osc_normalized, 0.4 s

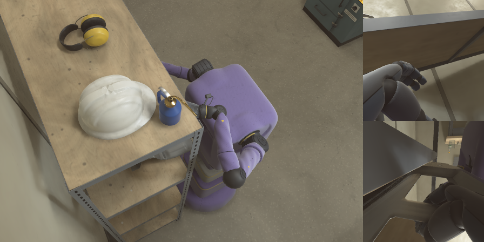R 334 -405 1280, 65 22 72, -12 97 -20, 0, tips 17 34 102, 26 42 103, 7 42 103. L 342 -31 1536, 63 -58 -51, -60 5 -79, 70, tips 17 3 106, 26 -83 107, 7 -83 107. Camera 702 576 2762, -26 -38 -89, -88 48 5

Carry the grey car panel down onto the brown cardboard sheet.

[0.197, 0.002, 0.389, 0.021, 0.310, -0.002, 1.00, 0.008, 0.057, -0.037, 0.000, -0.053, -0.032, 0.000, -0.034, -0.019, 0.000, 0.002, 0.000, 0.000, 0.000, 0.000, -0.70, 0.000, 0.000, 0.000, 0.000, 0.000, 0.000, 0.000, 0.000, 0.000]
